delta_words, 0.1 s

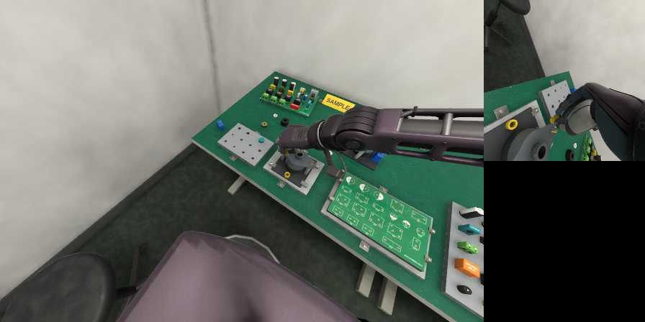R 133 382 282, 11 94 33, -95 0 32, 5, tips 13 30 104, 20 45 105, 5 49 106, -8 34 48, -18 34 43. Base. Camera 1260, 0 84 54, 100 0 0

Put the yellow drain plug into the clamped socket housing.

R right 18 down 33 near 25 tipnear 1 cw 8 close 5t501513495i498496498m500489494r500500500l500500500 B500500500
